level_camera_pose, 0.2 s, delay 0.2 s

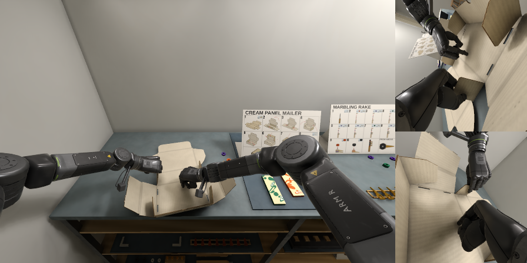R -60 636 445, -19 98 10, -87 -21 45, 0, tips 21 44 81, 16 56 127, 6 44 74, -10 40 66, -22 39 60. L -202 601 506, 0 86 51, -100 0 0, 0, tips 15 -41 123, 17 -52 125, 6 -45 63, -10 -42 56, -22 -41 51. Base. Head 0 35. Camera 651, 0 57 82, 100 0 0
R485659361481598510413479545000t500500500i500500500m500500500r500500500l500500500 L449650377500586551400500500000t500500500i500500500m500500500r500500500l500500500 B500500500 E500500

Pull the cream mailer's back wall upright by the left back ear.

R482661363482598510413479545000i495511501m500499500 L449651385500589546400500500000t505463478i508535476l501501501
